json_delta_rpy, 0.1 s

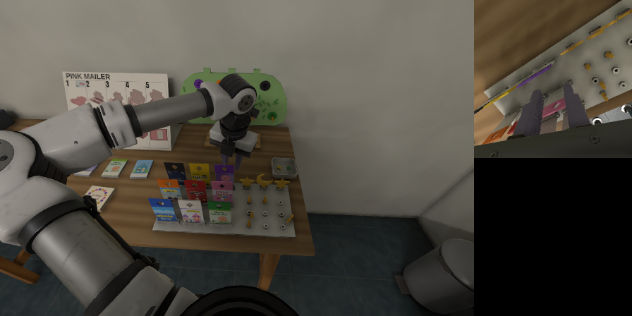R 669 30 921, 10 7 -99, -36 -93 -10, 28. Base. Camera 252 2 1343, 72 2 -69, 3 -100 0

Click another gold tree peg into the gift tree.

{"arm": {"position": {"x": -14.9, "y": -7.2, "z": -1.9}, "rotation": {"roll": 1.2, "pitch": 3.9, "yaw": -1.1}}}
